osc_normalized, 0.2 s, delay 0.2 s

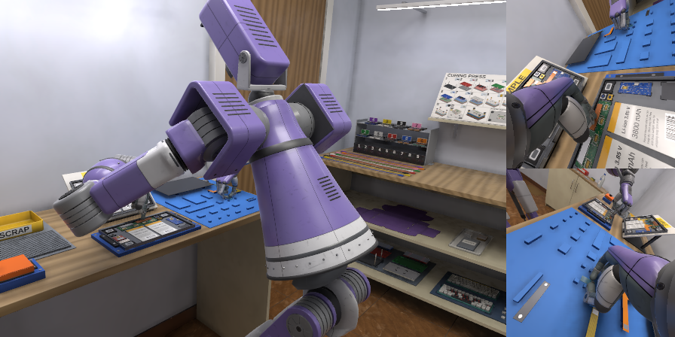R 497 -291 798, -5 -1 -100, 0 100 -1, 0, tips 17 35 106, 18 58 107, 7 43 72, -10 41 64. L 485 113 833, 0 0 -100, -71 70 0, 0, tips 21 -44 80, 18 -48 125, 7 -43 74, -10 -40 66. Base. Camera -536 728 1316, 64 -72 -25, -74 -67 5

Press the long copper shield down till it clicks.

[0.005, 0.000, 0.021, 0.000, 0.000, 0.000, 1.00, 0.000, 0.000, 0.000, 0.000, 0.000, 0.000, 0.000, 0.000, 0.000, 0.000, 0.000, 0.000, -0.001, -0.004, -0.041, 0.000, 0.000, 0.000, 1.00, 0.000, 0.000, 0.000, 0.000, 0.000, 0.000, 0.000, 0.000, 0.000, 0.000, 0.000, 0.000, 0.000, 0.000, 0.000]
